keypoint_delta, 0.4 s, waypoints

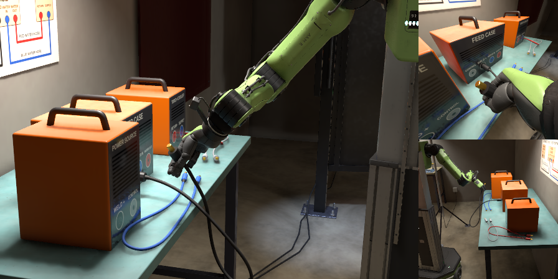R -79 462 1383, -52 82 -25, -22 16 96, 0, tips 15 47 121, 22 52 125, 4 47 121, -10 43 56. Base. Camera 588, 0 27 96, 100 -1 0

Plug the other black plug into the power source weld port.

R500575501502500495500501504t505525485i498482491m501493496r500500500 B500500500
